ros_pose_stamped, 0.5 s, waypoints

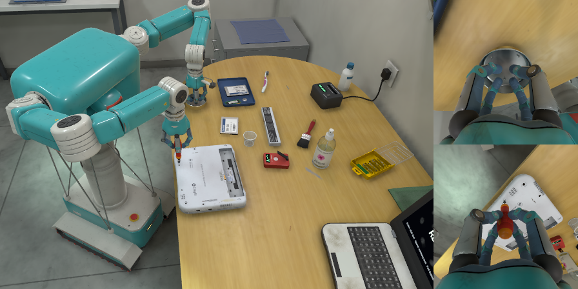R 469 -75 877, 2 2 -100, 84 54 2, 17, tips 0 -15 121, 14 0 122, 0 14 122, -16 0 122. L 332 292 775, 0 0 -100, 58 -82 0, 22, tips 0 17 123, 17 0 123, 0 -18 124, -17 0 123. Base. Camera 921 -764 1674, -30 65 -69, 90 44 3
right_pose: {position: {x: 0.4693, y: -0.0748, z: 0.8774}, orientation: {x: 0.477, y: 0.879, z: 0.012, w: 0.003}}
right_gripper: {position: 0.0165}
right_thumb: {thumb_x: 0.0000, thumb_y: -0.0155, thumb_z: 0.1213}
right_index: {index_x: 0.0139, index_y: 0.0000, index_z: 0.1220}
right_middle: {middle_x: 0.0000, middle_y: 0.0145, middle_z: 0.1220}
right_ring: {ring_x: -0.0162, ring_y: 0.0000, ring_z: 0.1220}
left_pose: {position: {x: 0.3321, y: 0.2924, z: 0.7752}, orientation: {x: -0.953, y: -0.302, z: 0.001, w: 0.001}}
left_gripper: {position: 0.0215}
left_thumb: {thumb_x: 0.0000, thumb_y: 0.0174, thumb_z: 0.1233}
left_index: {index_x: 0.0173, index_y: 0.0000, index_z: 0.1235}
left_middle: {middle_x: 0.0000, middle_y: -0.0175, middle_z: 0.1235}
left_ring: {ring_x: -0.0175, ring_y: 0.0000, ring_z: 0.1234}
base: {forward: 0.0000, left: 0.0000, turn_left: 0.000}

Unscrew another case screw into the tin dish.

right_pose: {position: {x: 0.4678, y: -0.0763, z: 0.8740}, orientation: {x: -0.093, y: 0.996, z: 0.014, w: 0.000}}
right_gripper: {position: 0.0019}
right_thumb: {thumb_x: 0.0000, thumb_y: 0.0141, thumb_z: 0.0977}
right_index: {index_x: -0.0251, index_y: 0.0070, index_z: 0.0860}
right_middle: {middle_x: 0.0050, middle_y: -0.0245, middle_z: 0.0860}
right_ring: {ring_x: 0.0228, ring_y: 0.0070, ring_z: 0.0880}
left_pose: {position: {x: 0.3325, y: 0.2924, z: 0.7751}, orientation: {x: -0.953, y: -0.302, z: 0.001, w: 0.001}}
left_gripper: {position: 0.0212}
left_thumb: {thumb_x: 0.0000, thumb_y: 0.0175, thumb_z: 0.1236}
left_index: {index_x: 0.0174, index_y: 0.0000, index_z: 0.1235}
left_middle: {middle_x: 0.0000, middle_y: -0.0177, middle_z: 0.1235}
left_ring: {ring_x: -0.0178, ring_y: 0.0000, ring_z: 0.1237}
